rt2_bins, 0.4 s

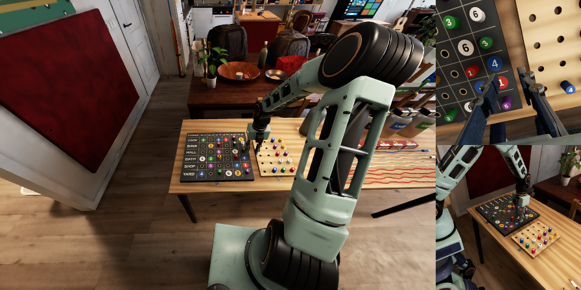R 501 18 904, -1 0 -100, 15 -99 0, 36. Base. Camera -4 144 1536, 64 8 -77, 12 -99 0

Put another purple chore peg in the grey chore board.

0 170 67 128 128 128 128 189 128 128 128
